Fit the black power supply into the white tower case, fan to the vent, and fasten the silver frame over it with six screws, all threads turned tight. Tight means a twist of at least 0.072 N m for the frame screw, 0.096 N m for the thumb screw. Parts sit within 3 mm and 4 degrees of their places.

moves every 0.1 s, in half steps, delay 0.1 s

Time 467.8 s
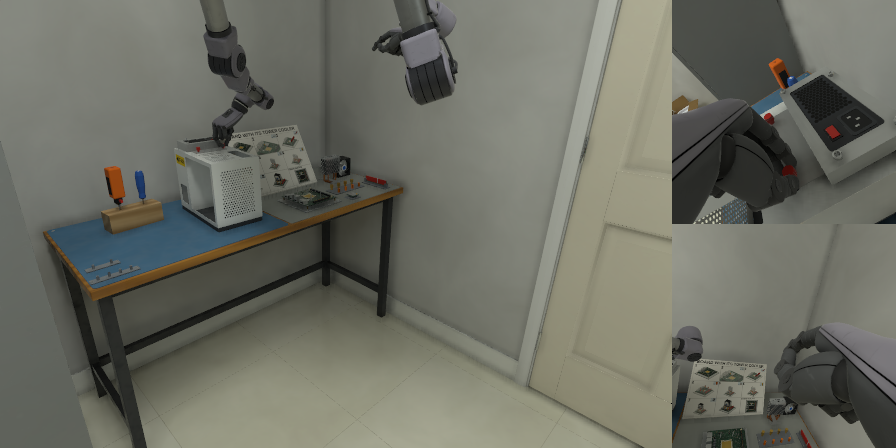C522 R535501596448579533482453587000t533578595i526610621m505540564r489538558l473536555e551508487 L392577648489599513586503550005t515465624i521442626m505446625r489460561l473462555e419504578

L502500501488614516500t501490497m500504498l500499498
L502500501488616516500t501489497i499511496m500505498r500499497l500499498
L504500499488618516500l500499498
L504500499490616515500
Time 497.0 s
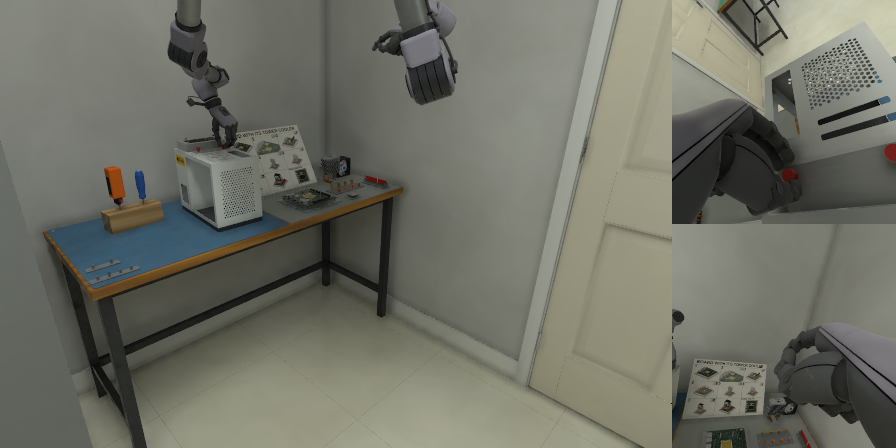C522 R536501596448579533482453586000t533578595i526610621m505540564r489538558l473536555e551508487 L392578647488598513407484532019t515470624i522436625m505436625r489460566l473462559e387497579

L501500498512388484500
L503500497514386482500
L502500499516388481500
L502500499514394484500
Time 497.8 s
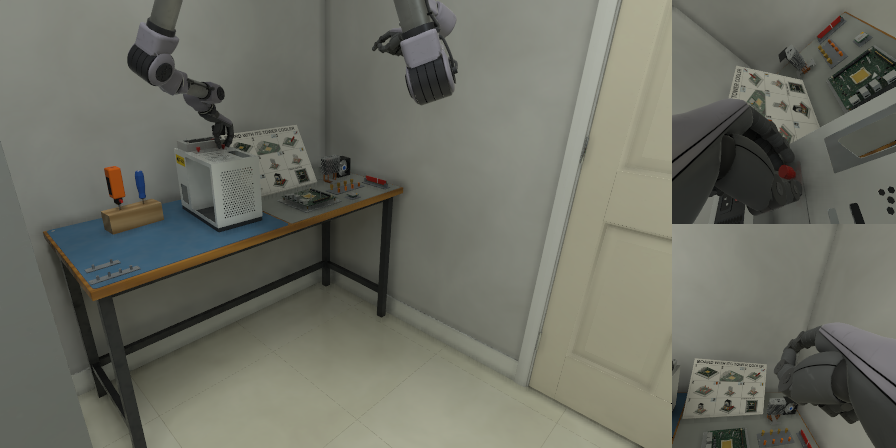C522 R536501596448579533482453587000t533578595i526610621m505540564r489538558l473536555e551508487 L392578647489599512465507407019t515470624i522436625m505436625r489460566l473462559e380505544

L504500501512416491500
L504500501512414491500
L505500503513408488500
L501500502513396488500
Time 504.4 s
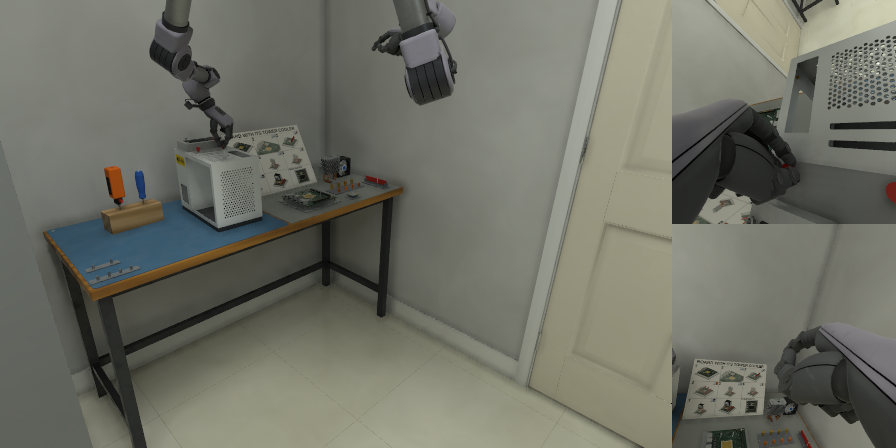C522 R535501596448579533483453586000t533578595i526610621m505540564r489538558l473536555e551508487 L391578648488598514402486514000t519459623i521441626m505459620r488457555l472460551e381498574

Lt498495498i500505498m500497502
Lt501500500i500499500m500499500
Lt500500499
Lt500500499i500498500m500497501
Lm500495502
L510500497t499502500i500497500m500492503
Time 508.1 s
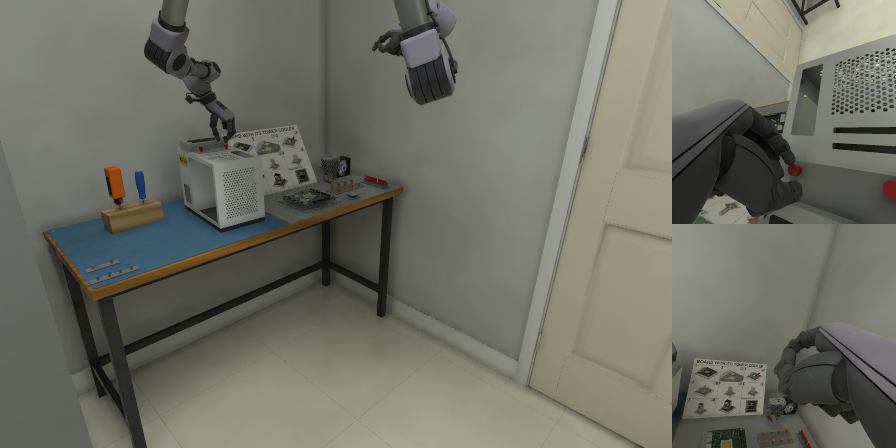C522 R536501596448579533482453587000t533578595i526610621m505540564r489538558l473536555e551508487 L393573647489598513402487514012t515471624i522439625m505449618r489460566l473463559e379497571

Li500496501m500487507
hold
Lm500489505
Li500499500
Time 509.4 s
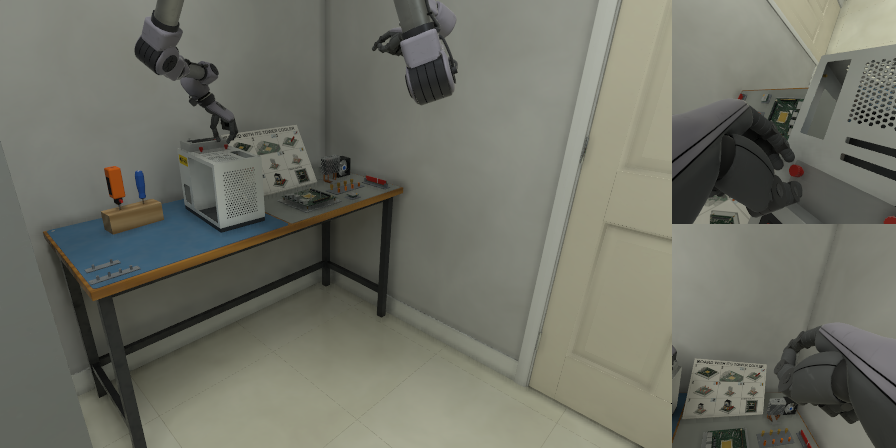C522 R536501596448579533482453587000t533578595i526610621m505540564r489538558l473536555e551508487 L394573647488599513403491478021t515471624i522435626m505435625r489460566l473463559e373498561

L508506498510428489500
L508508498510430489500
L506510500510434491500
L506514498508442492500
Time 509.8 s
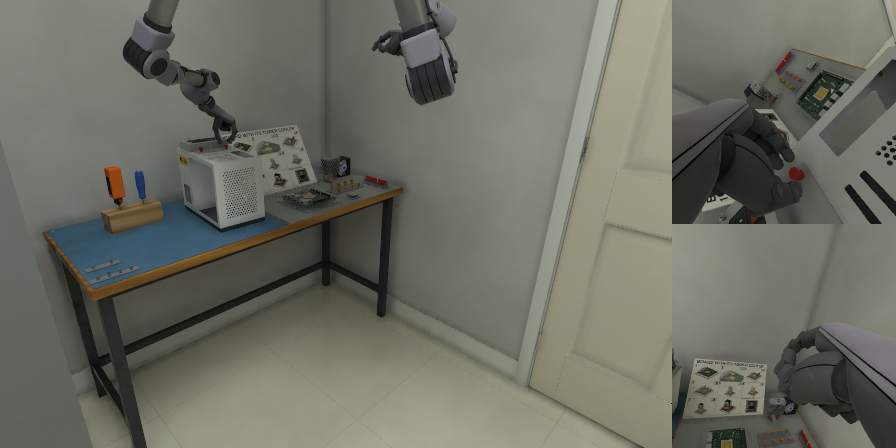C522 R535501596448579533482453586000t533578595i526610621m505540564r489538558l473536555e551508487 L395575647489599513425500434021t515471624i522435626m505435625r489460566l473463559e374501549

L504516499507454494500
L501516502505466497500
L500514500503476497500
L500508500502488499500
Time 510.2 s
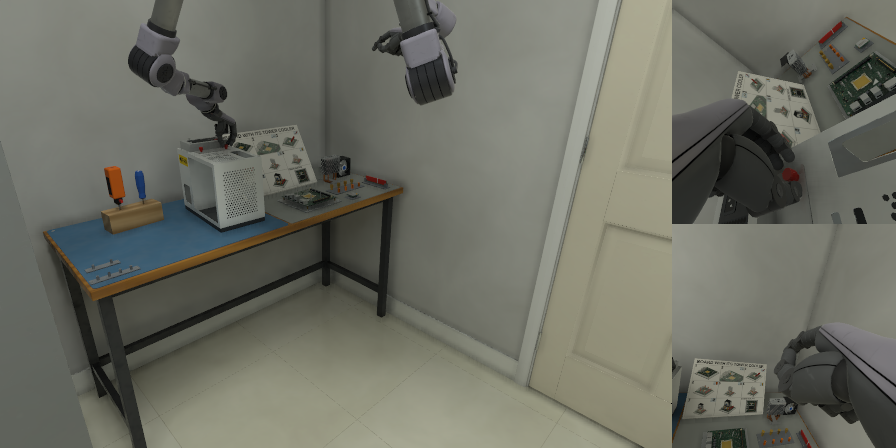C522 R536501596448579533482453587000t533578595i526610621m505540564r489538558l473536555e551508487 L395578647489598513449506414021t515471624i522435626m505435625r489460566l473463559e380505545

hold
hold
hold
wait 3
Lt500496500i500504500m500503500
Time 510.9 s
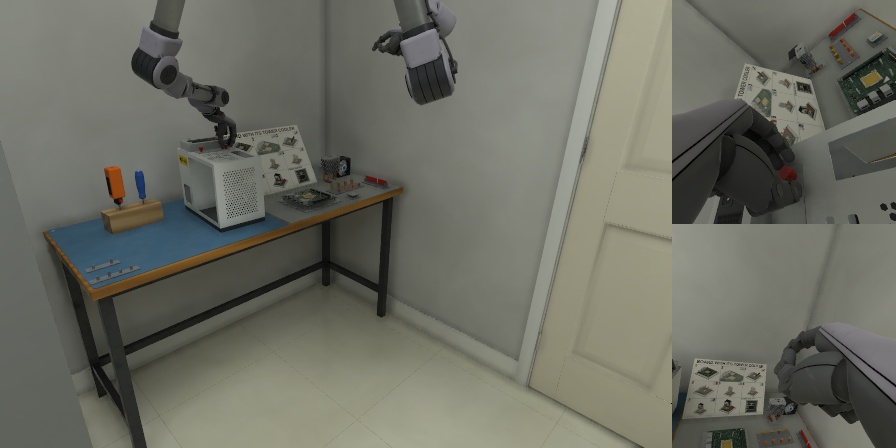C522 R536501596448579533483453587000t533578595i526610621m505540564r489538558l473536555e551508487 L395578647489598514451507413021t515471624i522435626m505435625r489460566l473463559e381506544

Lt500495500i499506500m500505500
Lt500495500i499506500m500505500
Lt500496500i499506500m500505500
Lt500496500i499506500m500505500
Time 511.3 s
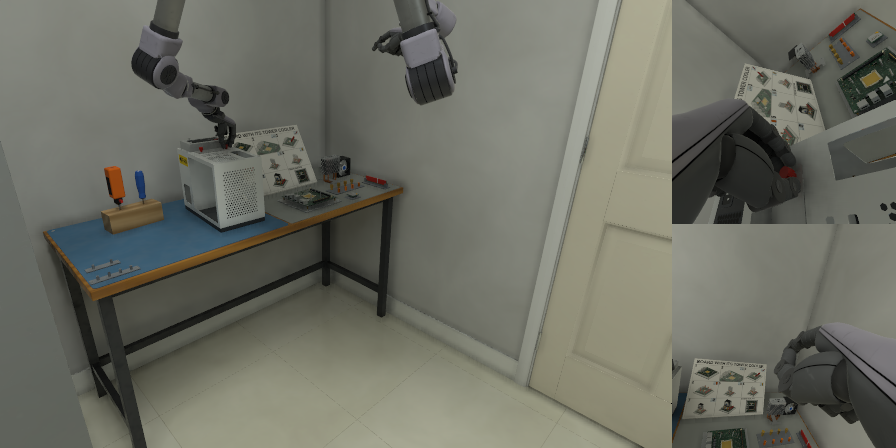C522 R536501596448579533483453586000t533578595i526610621m505540564r489538558l473536555e551508487 L395578647489598514451507413010t515466624i521442626m505440625r489460566l473463559e381506544

Lt500496500i499506500m500503500
Lt500497499i500503499m500502499
L498500499t501488496i500506497m500506497r500500498l500499499
Lt502484494i499508496m500508496r500500497l500500497
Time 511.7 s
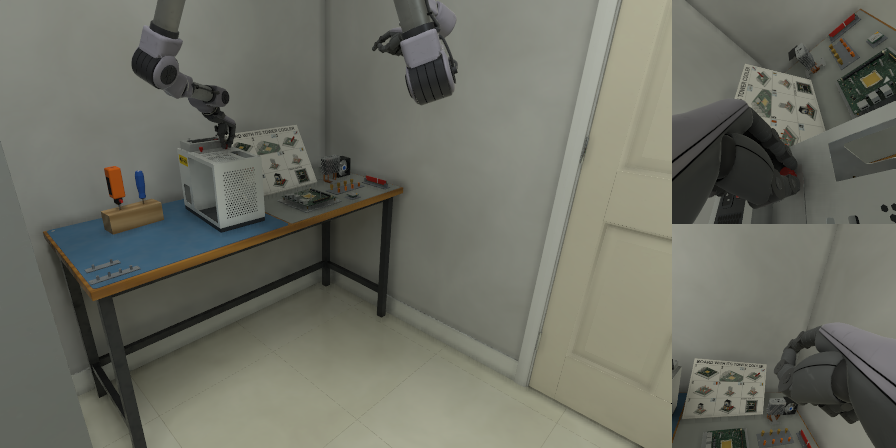C522 R536501596448579533482453586000t533578595i526610621m505540564r489538558l473536555e551508487 L395578647489598514451507413006t515464624i521444626m505442626r489460565l473462558e381506544

hold
Li499509497m500509496r500500497l500500498
L498500501500498500500r500500497l500500498
Lt501486495l500500498
Lt501485495m500510496r500500497l500500498
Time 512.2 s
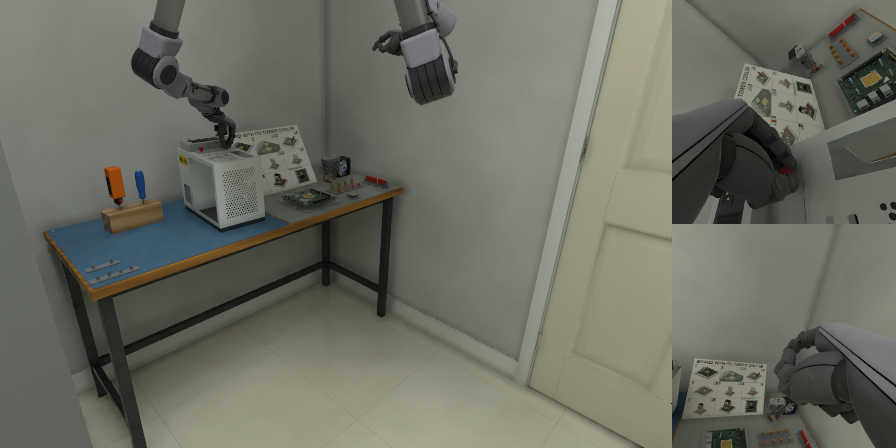C522 R536501596448579533482453586000t533578595i526610621m505540564r489538558l473536555e551508487 L395578647489598514452507412005t515463624i521445626m505442625r489460561l473462555e381506544

Lt502482493i499510496m500511495l500499498
L498500501499512502500t502479492i499512495m500512494r500499497l500499498
L498500501495534505500l500499498
L498498501495540505500r500499498
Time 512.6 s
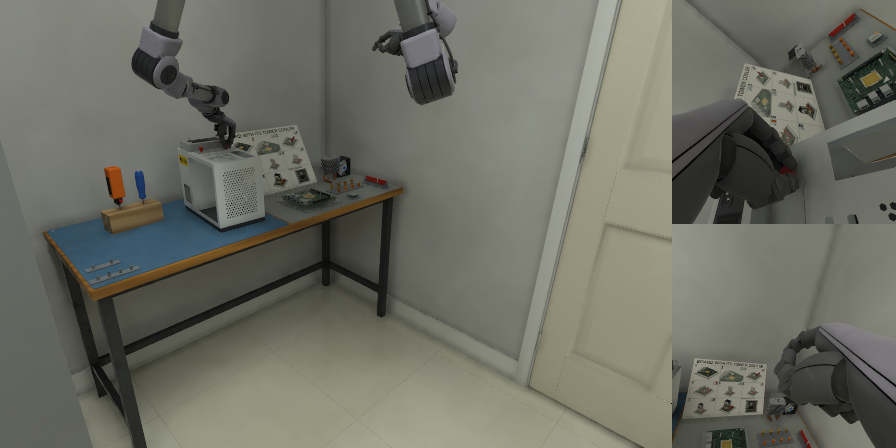C522 R536501596448579533482453586000t533578595i526610621m505540564r489538558l473536555e551508487 L395579647488598513443505418004t515463624i521445625m505443625r488459557l473461552e379505546

L498498501497524503500r500499499l500499499
hold
hold
hold
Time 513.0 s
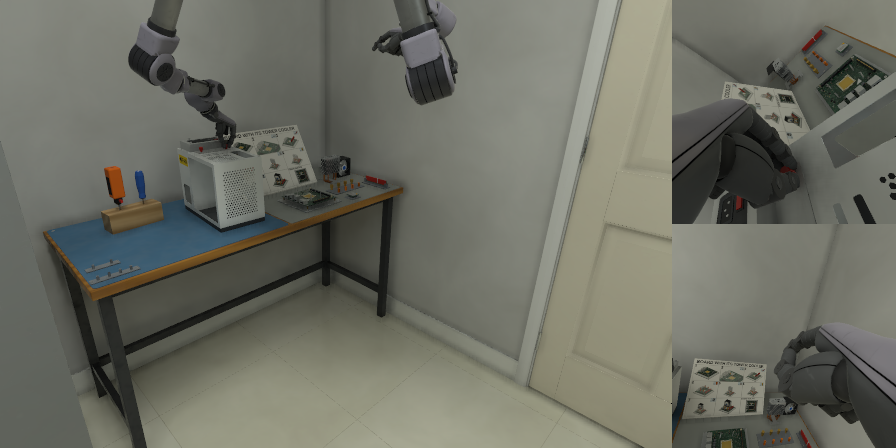C522 R536501596448579533483453587000t533578595i526610621m505540564r489538558l473536555e551508487 L395578647489598513435503424004t516463624i521445626m505443625r488458556l472461551e377503548

L498500499497522503500
L498500499495542505500
L498500499497536505500
Lt499480492r500499499l500499499
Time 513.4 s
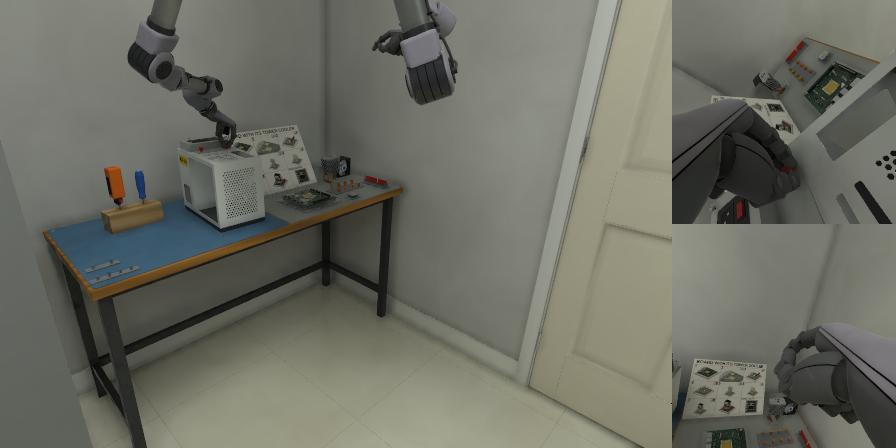C522 R536501596448579533483453586000t533578595i526610621m505540564r489538558l473536555e551508487 L395578647489598514422500438003t517462624i521445625m505443625r488458556l472461551e375502552

hold
Lt497487495i499508497m500508496
L498500501498504501500
L498500501497522503500t497487495
L498498501495540505500t497485494i499509496m500510495
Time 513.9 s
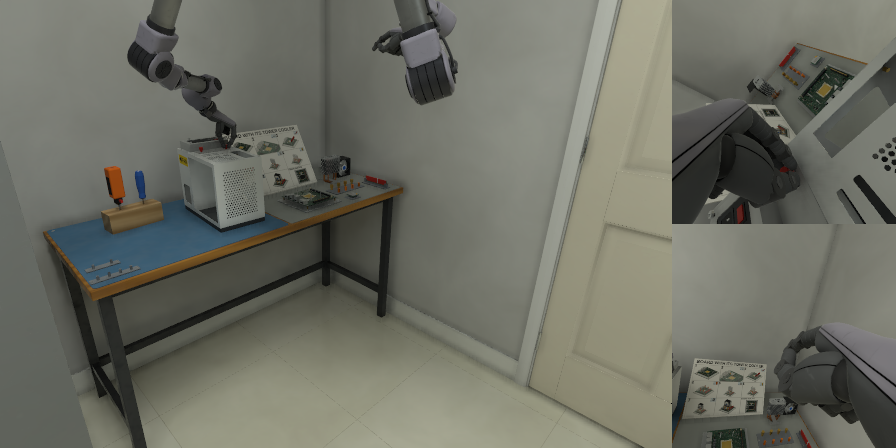C522 R536501596448579533482453587000t533578595i526610621m505540564r489538558l473536555e551508487 L395579647489598513419499441003t517462624i521446625m505442625r488457555l472460551e375501554

L498498501497534505500t497483493i499510496m500511495
Lt497481492i499511496m500512494
hold
hold
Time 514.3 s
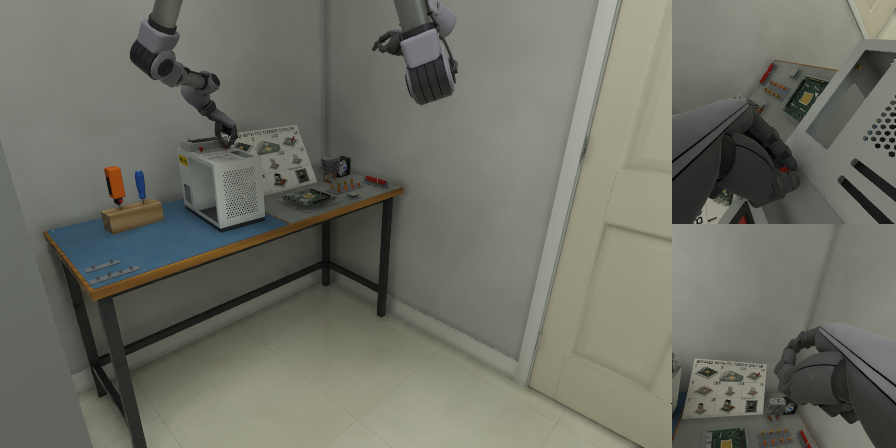C522 R536501596448579533483453587000t533578595i526610621m505540564r489538558l473536555e551508487 L395578647489598514410496456002t517462624i521446625m505442625r488457555l472460551e375500557

L499498502497524503500
L499498502493542506500
L499498502495536505500
hold
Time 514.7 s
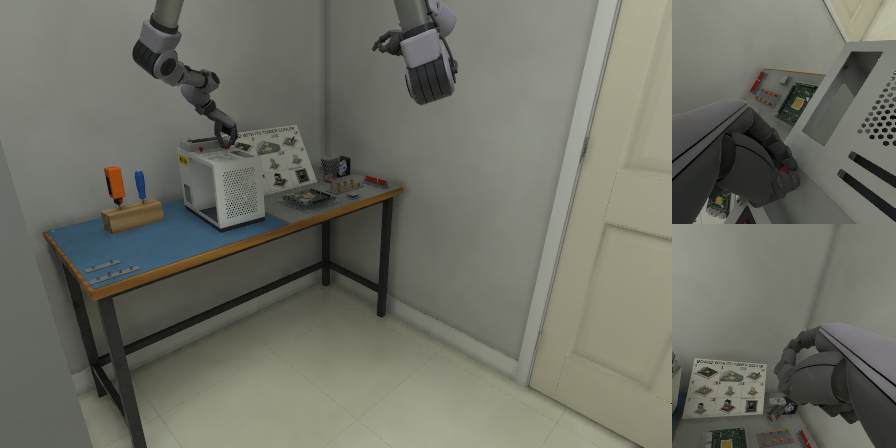C522 R536501596448579533482453586000t533578595i526610621m505540564r489538558l473536555e551508487 L395578647489599513404493473002t517462624i521446625m505443625r488457555l472460551e376500562

hold
Lt495481492
L499498502500504500500
L499498502497524503500
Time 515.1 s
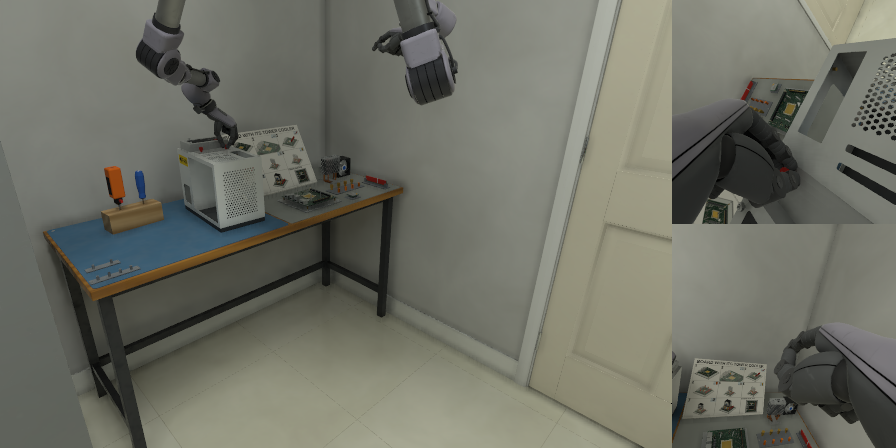C522 R536501596448579533482453587000t533578595i526610621m505540564r489538558l473536555e551508487 L395578647489599513403492477002t517462624i521446625m505443625r488457555l472460551e376499563

L499498502496540507500
L499498502497534505500
hold
hold
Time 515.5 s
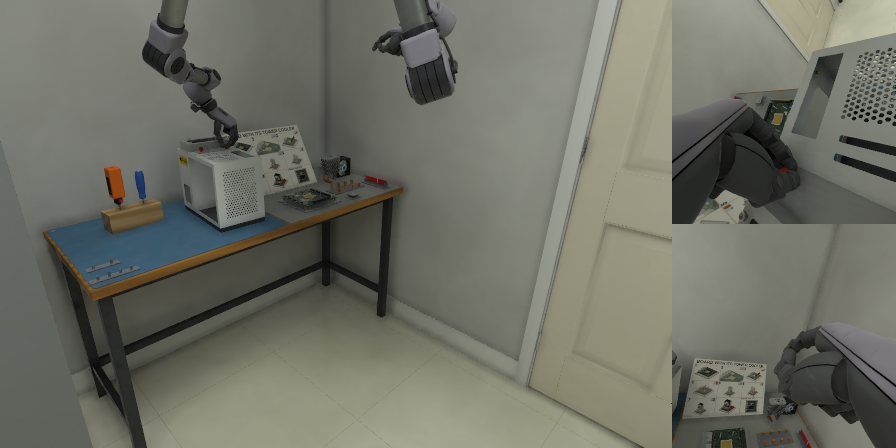C522 R536501596448579533482453587000t533578595i526610621m505540564r489538558l473536555e551508487 L395579646489599513401490496001t517461624i521449624m505442625r488457555l472460551e379499568

L499498504t495481492i500505498m500513494
Lt496486494i500504498m500510495
Lt498495498i500501499m500504498
Lt500501500i500499500m500499500
hold
Lt500501500i500499500
Lt499501500i500499500m500500499
Lt499503500i500497500m500498500
Lt499508500i501490500m500494499r500501503l500501502
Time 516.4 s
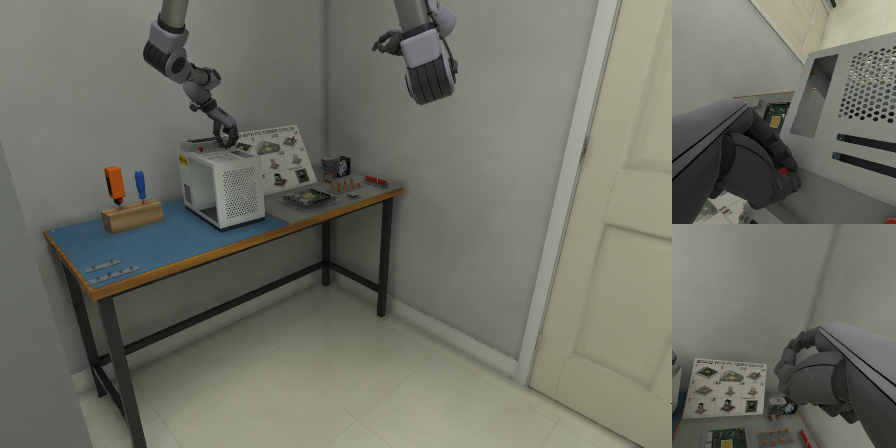C522 R536501596448579533482453587000t533578595i526610621m505540564r489538558l473536555e551508487 L395578647489599513401489497008t517465624i521446624m505438625r488457555l472460551e379499568

Lt499508500i501486500m500493499r500503506l501502505
Lt499504500i501487500m500497500r500502507l501503506
Li500495501m500501501r500501506l500502505
Li500501501r500500504l500500504
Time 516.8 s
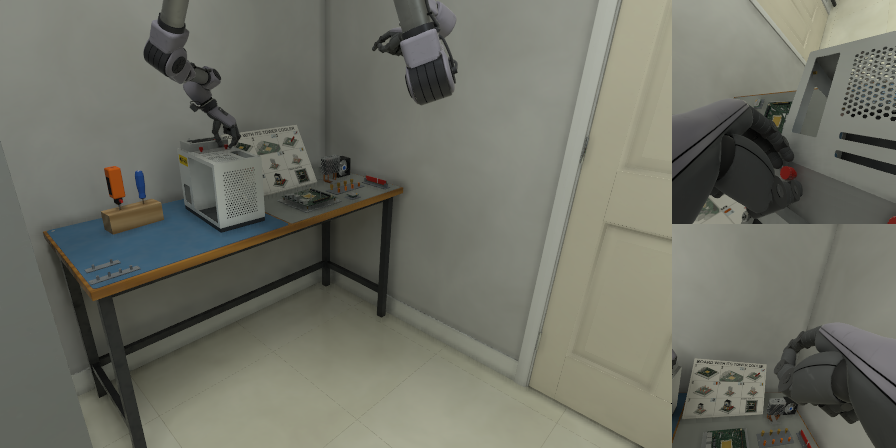C522 R536501596448579533483453587000t533578595i526610621m505540564r489538558l473536555e551508487 L395578647489598513401489497022t516471624i522433625m505435625r489459563l473463557e379499568

Lr500500503
hold
Ll500500501
L500500500500494500500
L501500502503468497500
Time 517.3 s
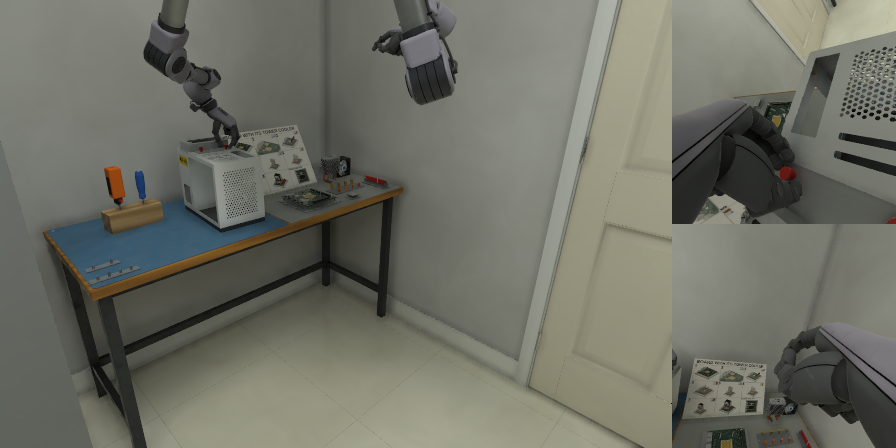C522 R536501596448579533483453586000t533578595i526610621m505540564r489538558l473536555e551508487 L395578647489599513401490495020t515471624i522435625m505435626r489459566l473462559e379499568

L501502502506438492500
L502502499510422489500
L502500499510424489500
L502498499508450492500
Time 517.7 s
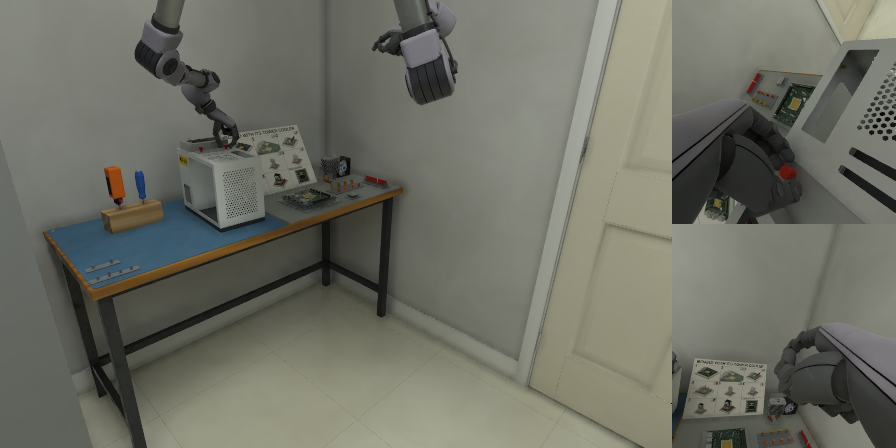C522 R535501596448579533482453586000t533578595i526610621m505540564r489538558l473536555e551508487 L395578647488598513411495455020t515471624i522435625m505435626r489459566l473462560e375501556

hold
L501498502502496499500
hold
hold
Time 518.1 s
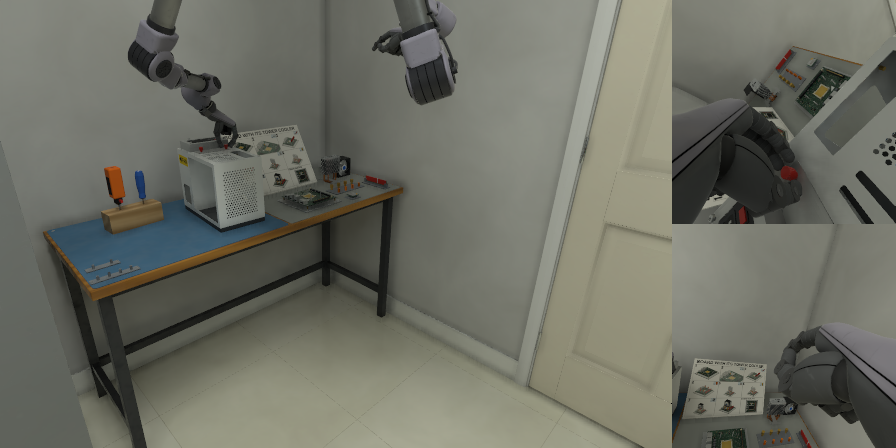C522 R536501596448579533482453586000t533578595i526610621m505540564r489538558l473536555e551508487 L395578647489598513419499442020t515471624i522435625m505435626r489459566l473462560e375501553

Li500501500m500502500
Lt500497501i500504500m500506500
Li500504500
Lt500496500i500505500m500506500
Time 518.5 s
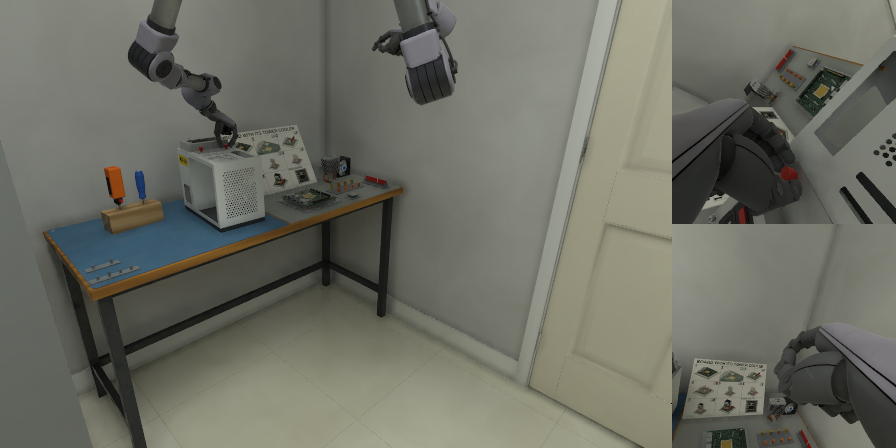C522 R536501596448579533483453586000t533578595i526610621m505540564r489538558l473536555e551508487 L395578647489598513419499442014t515469625i522438625m505440626r489459566l473462560e375501553

Lt500494500i500505500m500506500
Li500505500m500506500
Lt499500500i500505500m500501499
Lt500495498i500502499m500504498
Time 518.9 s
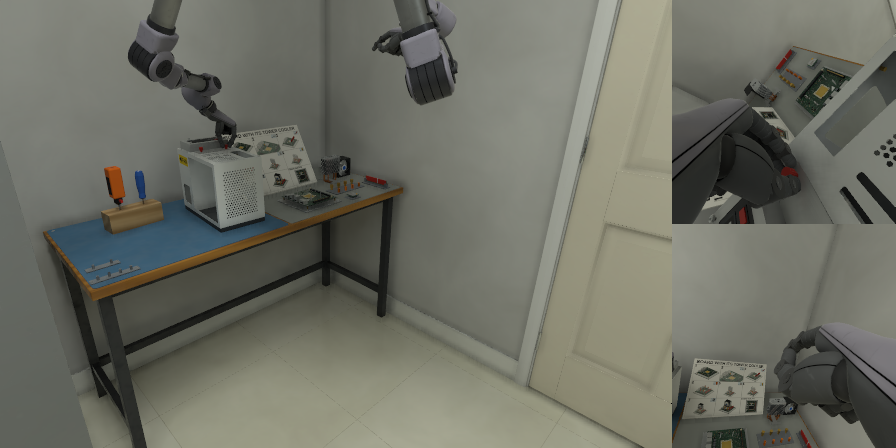C522 R536501596448579533483453586000t533578595i526610621m505540564r489538558l473536555e551508487 L395578647489598513419499442008t515466625i521443626m505443626r489459566l473462560e375501553

Lt501486495i500505498m500508496r500500498l500500498
Lt502481494i499507497m500510496r500500497
L500500500500502500500t501483494m500510495l500500497
L500500500497518503500r500500497
L500500500495538505500r500500497l500500498
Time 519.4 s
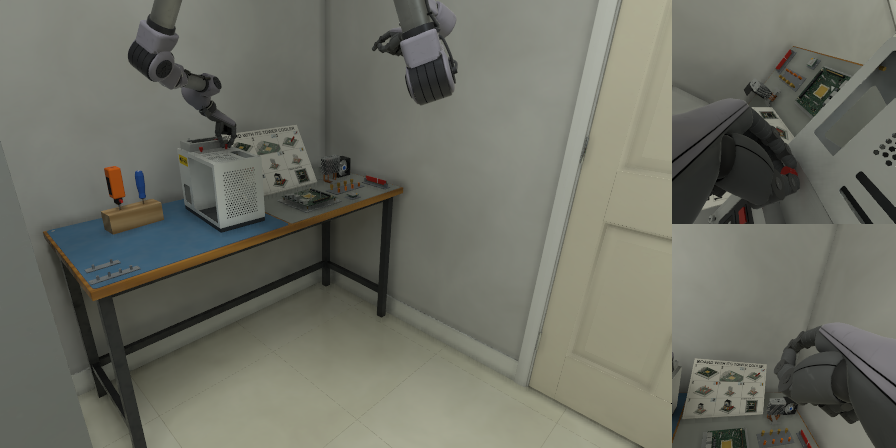C522 R535501596448579533482453587000t533578595i526610621m505540564r489538558l473536555e551508487 L395578647489598513418498443005t515464624i521444625m505444626r489459563l473462557e375501555

L498500501494552508500l500500498
L498500501494554508500r500499497l500500498
L500500500494556508500
L499500498493552506500t498483494i499510497r500499497l500499498
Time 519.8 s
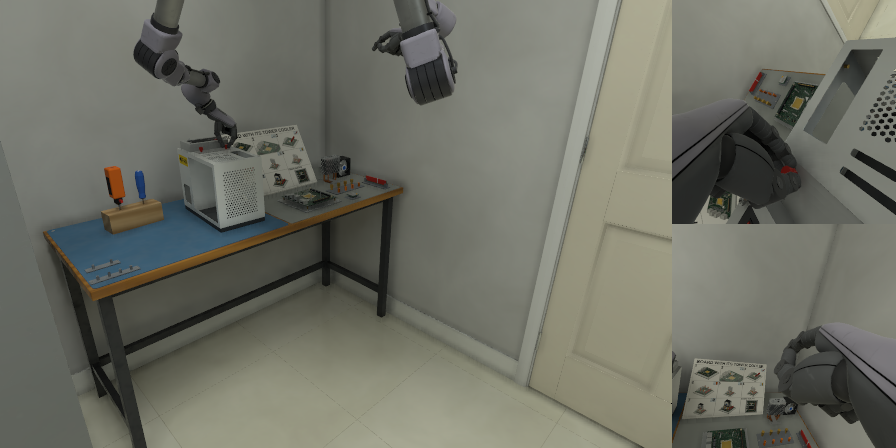C522 R536501596448579533483453586000t533578595i526610621m505540564r489538558l473536555e551508487 L395578648488598514402491481004t518463624i521443625m505445625r488459559l473462554e377499564

L499500498495534503500t498481492i499511495m500510495l500499498
L499500498497514503500t497479492i499513495m500511495r500499498l500499498
Li499512495l500499498
hold
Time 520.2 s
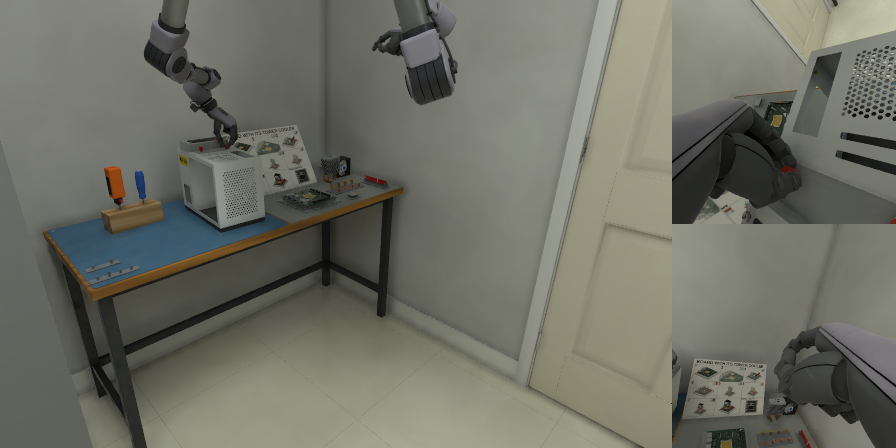C522 R536501596448579533483453586000t533578595i526610621m505540564r489538558l473536555e551508487 L395578647489598513401489497003t518463624i521443625m505446626r488457556l472461552e380499569

L499500498500500500500t497484494i499509497m500508496
Lt499495498i500503499m500503498l500500501
Lt500501500i500499500m500499500
hold
Li500499500
Lt500501500m500500499
Lt500503500i500497500m500498500
Lt499507499i501493499m500492499r500501503l500501502
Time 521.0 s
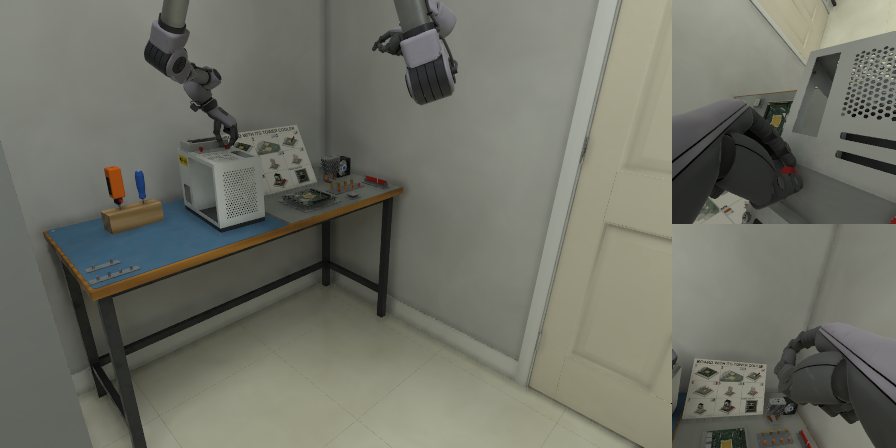C522 R536501596448579533482453586000t533578595i526610621m505540564r489538558l473536555e551508487 L395578647489598513401489497008t519465624i521441625m505443626r488457556l472460552e379499568

Lt498506500i501494500m500491499r500501505l500501504
Lt497503500i500497500r500501505l500502505
Lm500498500r500501505l500501504
Lm500501500r500501505l500501503
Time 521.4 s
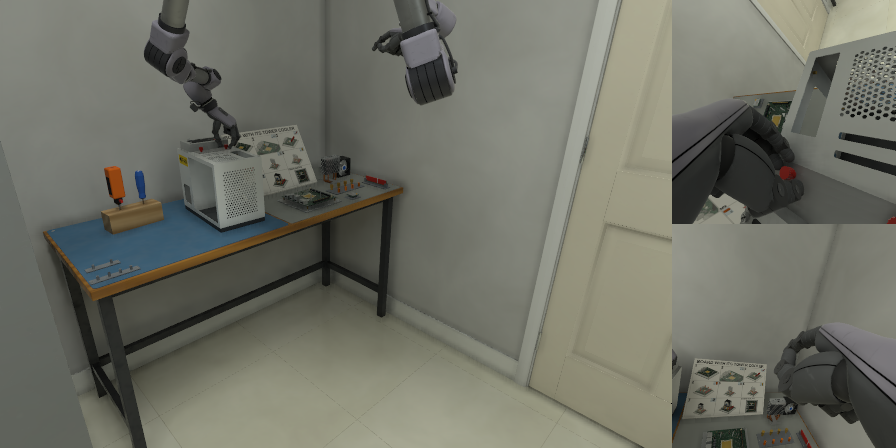C522 R536501596448579533482453586000t533578595i526610621m505540564r489538558l473536555e551508487 L395578647489598513401489497022t516471624i522435625m505434625r488459561l473462557e379499568

Lr500501504l500500502
hold
hold
L500490500
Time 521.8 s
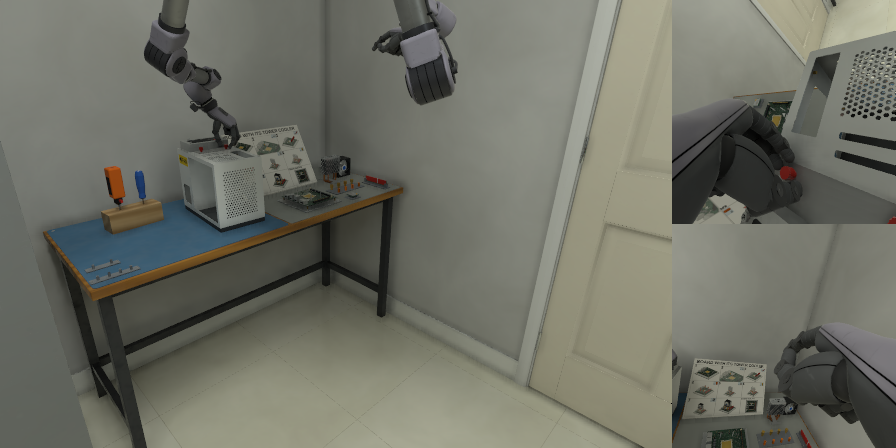C522 R536501596448579533483453586000t533578595i526610621m505540564r489538558l473536555e551508487 L395578647489598513401489497021t516471624i522435625m505435625r489460566l473462559e379499568

L500478500
L499468498500496500500
L498466494502490499500
L500470484503478497500
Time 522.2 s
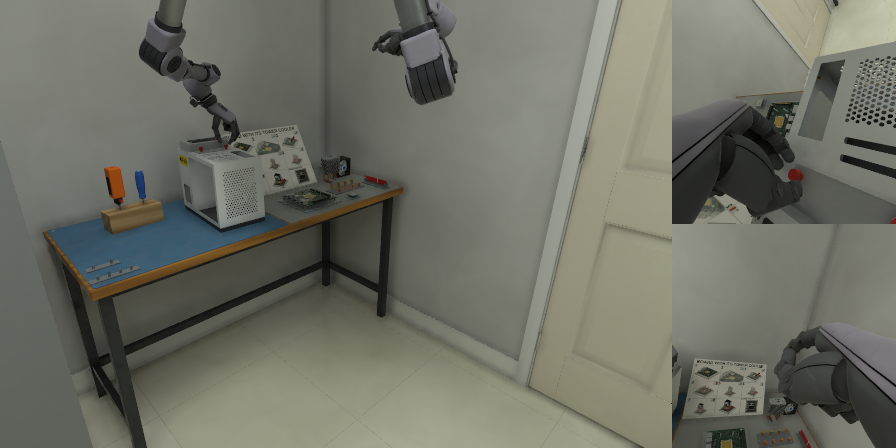C522 R536501596448579533482453586000t533578595i526610621m505540564r489538558l473536555e551508487 L395572647488598514401489492021t516471624i522435625m505435625r489460566l473462559e375498565

L501478471503464495500
L499486457505452495500
L499490449507446494500
L502492444507442494500
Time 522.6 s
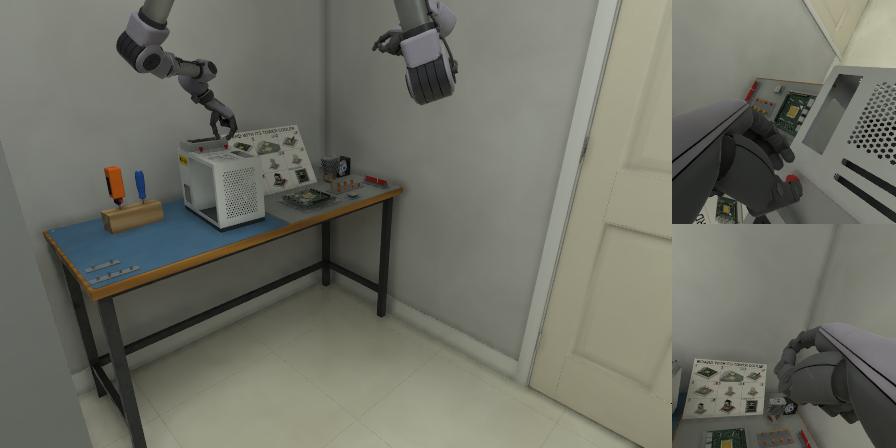C522 R536501596448579533482453586000t533578595i526610621m505540564r489538558l473536555e551508487 L394569639487598513408493463021t515471624i522435625m505435625r489460566l473462559e365495550

L502492446506442492500
L502494446506440492500
L500496444507440494500
L502498444507440494500
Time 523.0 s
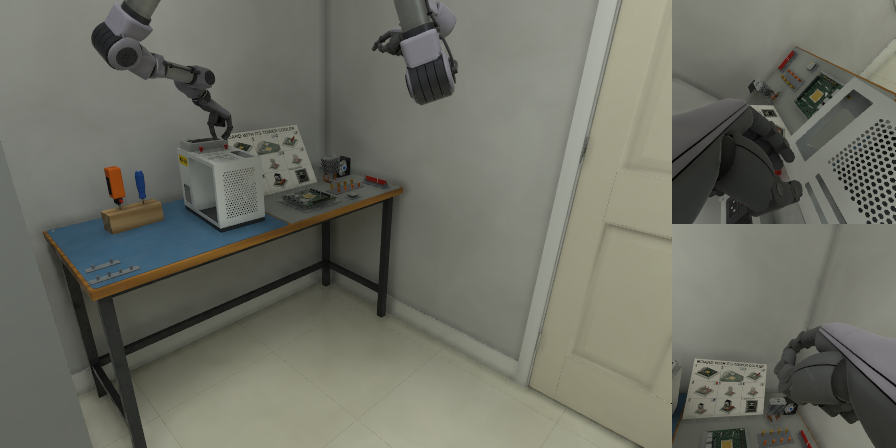C522 R536501596448579532482453587000t533578595i526610621m505540564r489538558l473536555e551508487 L395567626486598511435500424021t515471624i522435625m505435625r489460566l473462559e362494532

L502498446507442494500
L501498450507446494500
L500500454507452494500
L500502467505464497500
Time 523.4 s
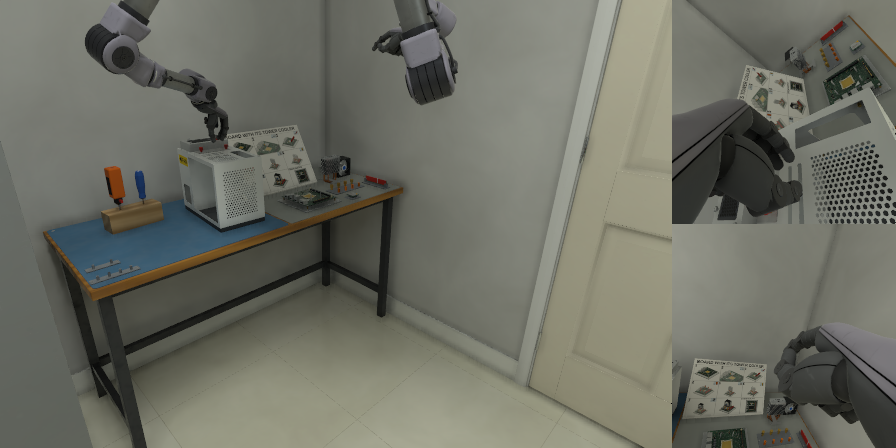C522 R536501596448579533482453587000t533578595i526610621m505540564r489538558l473536555e551508487 L395567616487598511466506406021t515471624i522435625m505435625r489460566l473462559e369495516

L499502480502476499500
L498502492500486500500
hold
L500500500
